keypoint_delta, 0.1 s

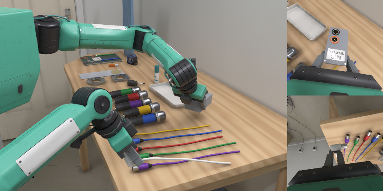R -18 446 597, 47 86 18, -37 1 93, 12. L 192 448 936, 34 78 53, 83 2 -55, 64. Camera 535, 0 40 91, 100 0 0

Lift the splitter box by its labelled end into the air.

R490455509498499508504501485 L491457475474514501488509485
